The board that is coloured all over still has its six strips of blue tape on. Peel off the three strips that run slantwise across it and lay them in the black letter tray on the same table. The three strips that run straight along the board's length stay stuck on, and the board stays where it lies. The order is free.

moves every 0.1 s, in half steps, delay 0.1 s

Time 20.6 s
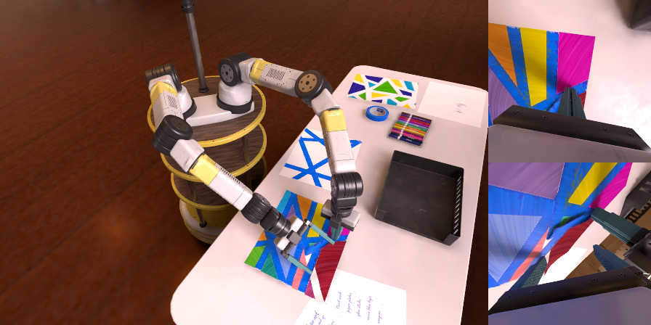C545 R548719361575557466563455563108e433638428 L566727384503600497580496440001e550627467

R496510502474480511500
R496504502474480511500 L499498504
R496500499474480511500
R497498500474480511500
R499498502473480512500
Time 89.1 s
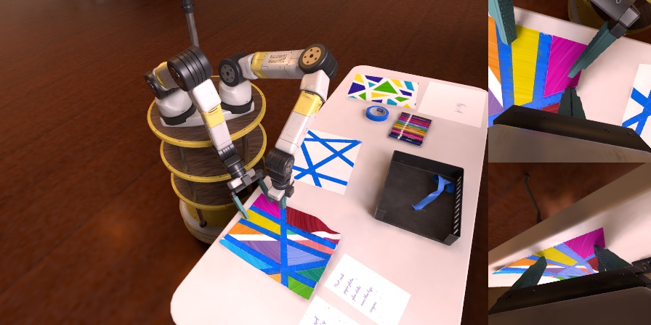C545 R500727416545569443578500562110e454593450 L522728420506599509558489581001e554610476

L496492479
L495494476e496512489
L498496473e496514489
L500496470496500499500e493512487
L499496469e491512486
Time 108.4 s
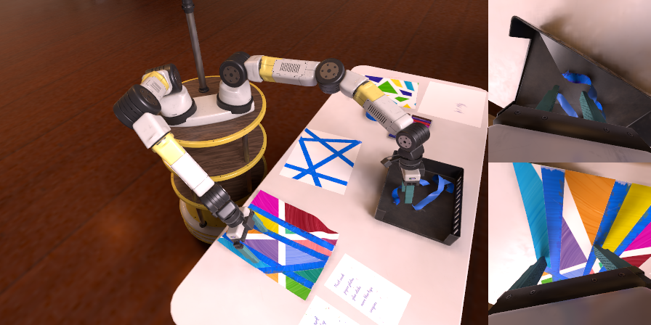C545 R499727378550586485529500596110e412611429 L639720419518597486524509597050e571630495

R491520506495500486500 L491434498
R490520507495500481500 L484424495e496460505
R490520507493500477500 L453422482502504501500e492452504
R490520507493500477500 L421432468503508502490
R491520506495500484500 L398454455505508504500
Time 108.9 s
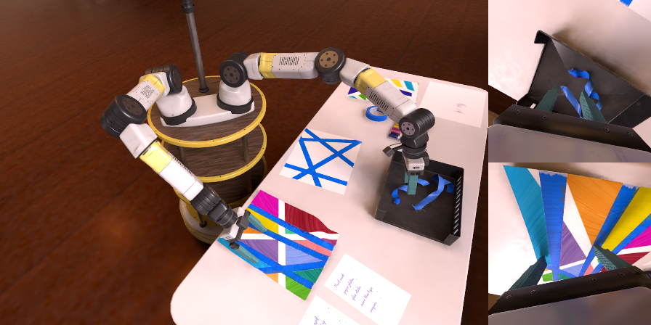C545 R499727378565574481529500596110e395622427 L632702416518597486526509596050e569616496

R491520506497500490500 L389480451505508504500
R492520507498500496500 L388500449504510505500e479480471
L385508450504510505500e479492469
L385512450505510504500e476496462
L385514450504510505500e473500457
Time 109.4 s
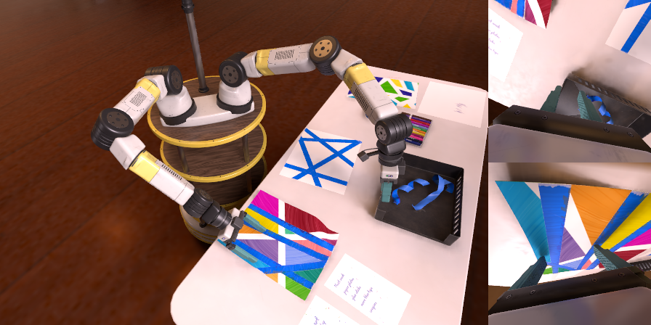C545 R499726378571567479529500596110e389627427 L602699402513598489534506594040e563609489

L388514449504510505500e471504453
L388514449502510504500e468508450
L385514450502510504500e464512448
L385516450504510505500e461516445
L385516450504510505500e457522442
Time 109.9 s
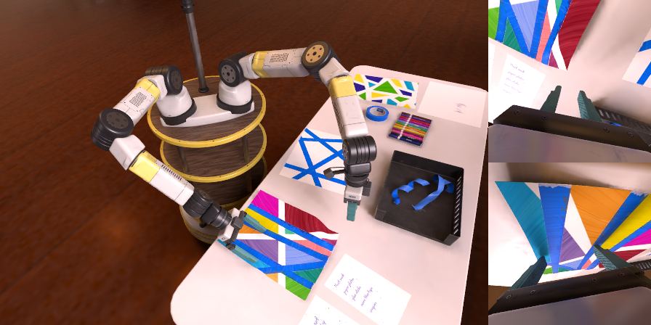C545 R499726378571567478529500596110e389627427 L571704388509599491542504591040e554611476

L388514449503510502500e454524442
L388514449502510504500
L386516448504510505500
L386516451504510505500
L388514449502510504500e435538443
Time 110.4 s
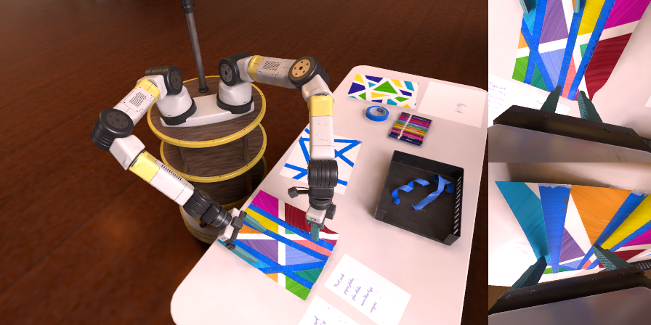C545 R499726378571567478529500596110e389627427 L540708373504600495551503586040e539617460

L389516451502510504500e430544444
L389520451502510504500e421548445
L398522455502508504500
L414524462500506503500
L435526473500506503500
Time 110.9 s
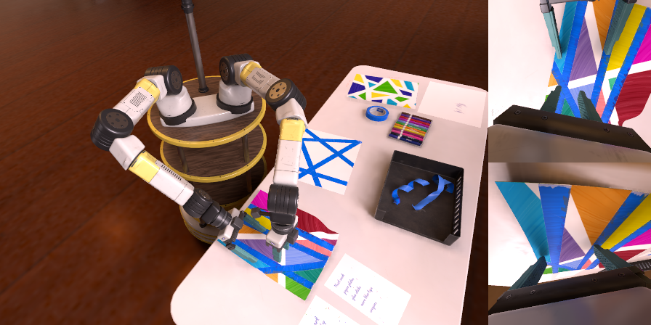C545 R499726378572566478529500596110e389627427 L511714360499600497557503582040e519628447

L453526482
L476526492499502502500
L490524497
L500514500
L499504502
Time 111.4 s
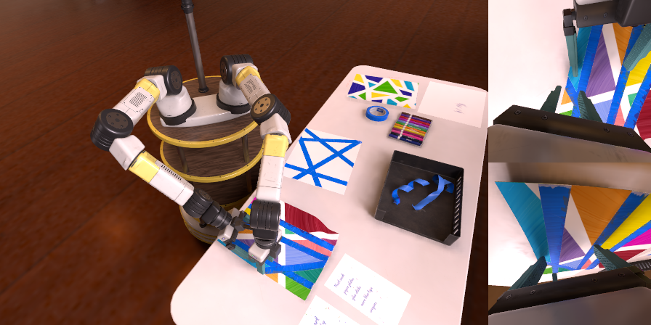C545 R499726378572566478529500596110e389627427 L502721356498600497560503580040e512634444

hold
hold
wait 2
L502498504
hold
hold
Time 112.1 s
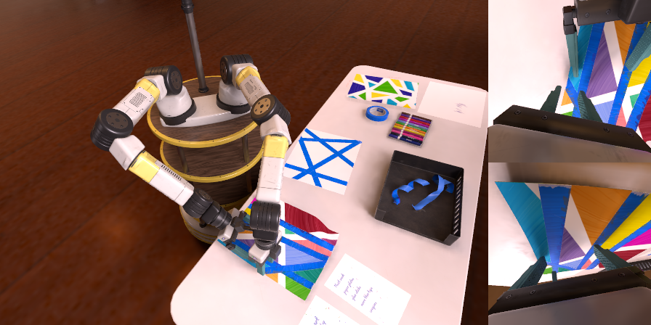C545 R499726378572566478529500596110e389627427 L503721356498600497560504580040e513634444

hold
L499508504500502500500
L498518503
L498522503
L498520503
L499516504500502500500
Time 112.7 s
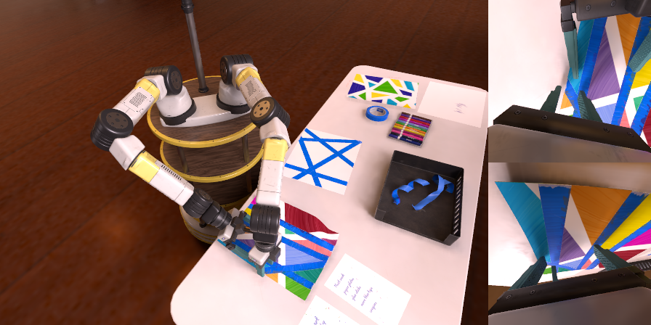C545 R499726378572566478529500596110e389627427 L502726356498600497560504580040e512637444

L500512503
L499510502
L499508502
hold
L499504504
